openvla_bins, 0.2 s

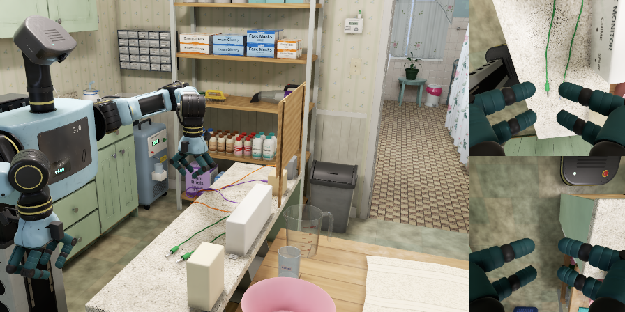R -372 235 871, -1 94 33, 33 -31 89, 22, tips 19 -20 109, 19 19 109, -19 19 109, -19 -19 109. L -126 66 1333, -3 95 30, 87 17 -47, 22, tips 19 19 109, 19 -19 109, -19 -19 109, -19 19 109. Base. Camera 1563, 1 -94 -33

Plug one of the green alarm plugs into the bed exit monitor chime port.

128 128 128 128 128 128 52 128 128 128 128 128 128 128 128 128 128 128 128 129 151 124 127 132 129 49 128 128 128 128 128 128 128 128 128 128 128 128 128 128 128
